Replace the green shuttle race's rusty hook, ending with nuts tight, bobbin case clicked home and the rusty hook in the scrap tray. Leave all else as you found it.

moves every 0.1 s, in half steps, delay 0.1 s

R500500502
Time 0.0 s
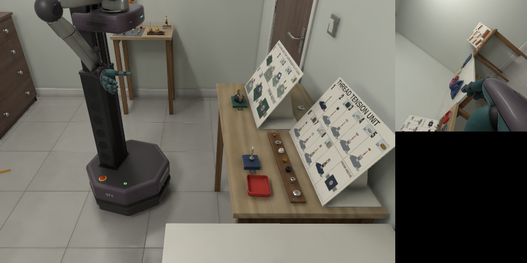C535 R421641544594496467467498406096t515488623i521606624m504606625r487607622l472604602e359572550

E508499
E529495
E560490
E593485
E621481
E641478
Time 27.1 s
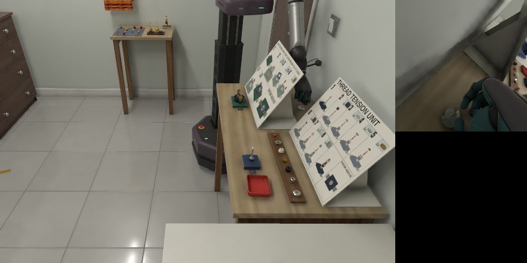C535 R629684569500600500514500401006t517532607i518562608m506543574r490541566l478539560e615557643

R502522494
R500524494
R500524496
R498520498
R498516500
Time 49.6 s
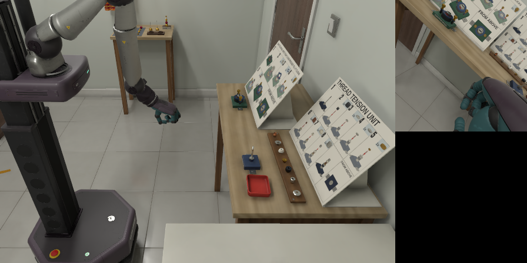C535 R471682518505600501599495513006t517532606i518562608m507544574r490540566l479539559e440545493

R499500506499550504500
R499500506499550504500
R501500506501550504500
R501498506501550504500
R501498506501550504500
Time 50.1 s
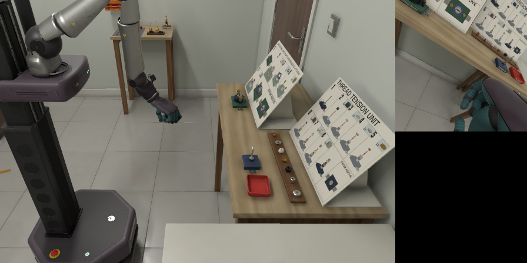C535 R471682519502600500597499474006t517532606i518562608m507544574r490540566l479539559e441544509

R499498506501550504500
R499498506500550502500
R499498506500550502500e495502542
R499498506498550500500
R499500504498550500500
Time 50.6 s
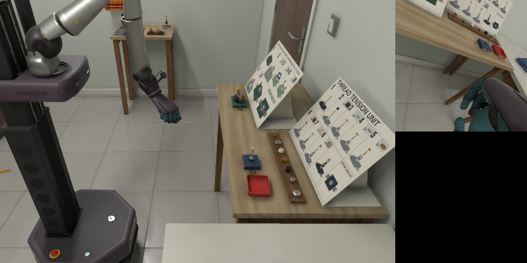C535 R472681521500600500582500442006t517532606i518562608m507544574r490540566l479539559e440544519

R499500504500550500500
R499500504500550500500
R499500504500550502500
R499498504500550502500
R499498506500550502500
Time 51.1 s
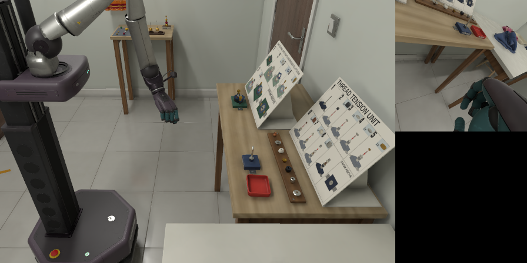C535 R472682522500600500557500418006t517532606i518562608m507544574r490540566l479539559e440545522

R499498506500550500500
R501500506500550500500
R501500504500550500500
R501500504500546500500
R499498504500542500500
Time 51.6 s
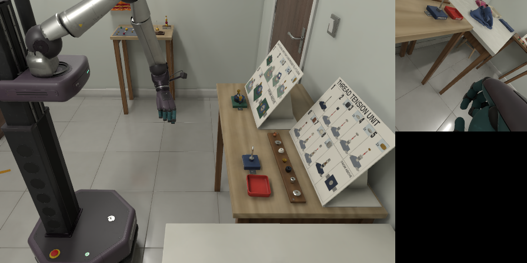C535 R472682523500600500525500403006t517532606i518562608m507544574r490540566l479539559e442549521

R498498502500534500500
R498498502500528500500
R498498500500520500500
R500500500500512500500
hold
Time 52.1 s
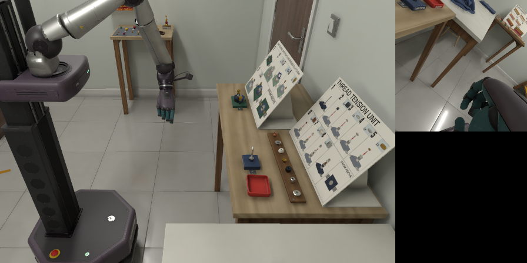C535 R472682524500600500506500400006t517532606i518562608m507544574r490540566l479539559e444551520

R500500498500504500500
R498498498500504500500
hold
hold
hold
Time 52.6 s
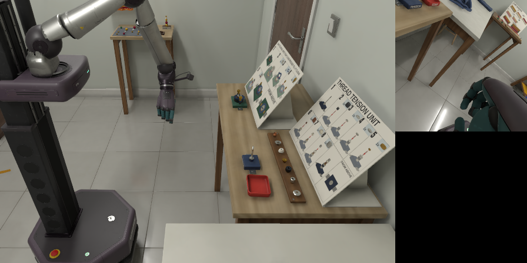C535 R473682524500600500504500400006t517532606i518562608m507544574r490540566l479539559e444552520

hold
R498504498
R498510498e502514498
R500520498e502524498
R500530498e500532498
R498538498e500542500
R498548498e500550500
